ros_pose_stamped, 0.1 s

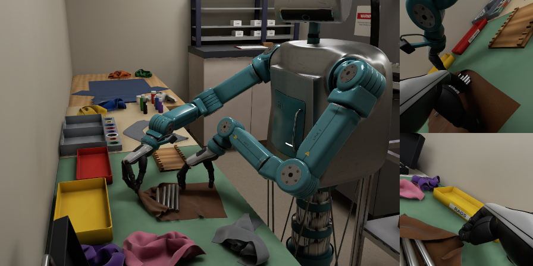R 626 -46 46, 6 36 -93, 97 20 14, 0, tips 14 43 125, 21 50 125, 5 47 126. L 423 -42 28, 1 0 -100, -96 28 -1, 75, tips 15 -3 125, 21 -93 126, 4 -93 125. Base. Camera 749 1102 589, -27 -91 -31, -96 28 0
right_pose: {position: {x: 0.6264, y: -0.0461, z: 0.0460}, orientation: {x: -0.613, y: -0.768, z: -0.163, w: 0.090}}
right_gripper: {position: 0.0000}
right_thumb: {thumb_x: 0.0139, thumb_y: 0.0429, thumb_z: 0.1246}
right_index: {index_x: 0.0206, index_y: 0.0497, index_z: 0.1254}
right_middle: {middle_x: 0.0046, middle_y: 0.0472, middle_z: 0.1258}
left_pose: {position: {x: 0.4234, y: -0.0416, z: 0.0281}, orientation: {x: -0.598, y: 0.801, z: -0.003, w: 0.002}}
left_gripper: {position: 0.0746}
left_thumb: {thumb_x: 0.0152, thumb_y: -0.0034, thumb_z: 0.1247}
left_index: {index_x: 0.0213, index_y: -0.0932, index_z: 0.1258}
left_middle: {middle_x: 0.0041, middle_y: -0.0927, middle_z: 0.1252}
base: {forward: 0.0000, left: 0.0000, turn_left: 0.000}

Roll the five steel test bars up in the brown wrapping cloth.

right_pose: {position: {x: 0.6276, y: -0.0466, z: 0.0454}, orientation: {x: -0.613, y: -0.768, z: -0.164, w: 0.090}}
right_thumb: {thumb_x: 0.0165, thumb_y: 0.0567, thumb_z: 0.1196}
right_index: {index_x: 0.0196, index_y: 0.0394, index_z: 0.1216}
right_middle: {middle_x: 0.0049, middle_y: 0.0421, middle_z: 0.1229}
left_pose: {position: {x: 0.4221, y: -0.0455, z: 0.0214}, orientation: {x: -0.598, y: 0.802, z: -0.009, w: 0.008}}
left_gripper: {position: 0.0710}
left_thumb: {thumb_x: 0.0152, thumb_y: -0.0057, thumb_z: 0.1247}
left_index: {index_x: 0.0213, index_y: -0.0907, index_z: 0.1257}
left_middle: {middle_x: 0.0041, middle_y: -0.0905, middle_z: 0.1252}
